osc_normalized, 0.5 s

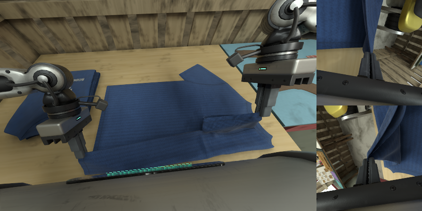R 218 -292 972, -65 -1 -76, 76 0 -65, 2. L 182 209 883, -62 0 -78, -78 -1 62, 2. Base. Head -6 57. Camera 109 -7 1211, 54 -5 -84, -10 -99 0

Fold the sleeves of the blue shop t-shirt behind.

[-0.257, -0.016, 0.113, 0.004, -0.034, 0.000, 1.00, -0.076, 0.000, 0.044, -0.002, -0.034, 0.000, 1.00, 0.000, 0.000, 0.000, 0.000, 0.000]
